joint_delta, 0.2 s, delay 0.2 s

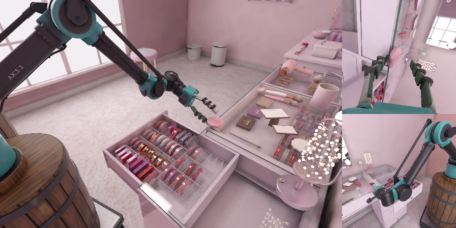R joints -64 58 141 -70 80 -4, 759 549 30, 91 -25 -34, 33 -9 94, 68. Camera 901 -101 503, -37 72 -58, 89 45 -1

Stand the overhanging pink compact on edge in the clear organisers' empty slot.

R500500500500500499460
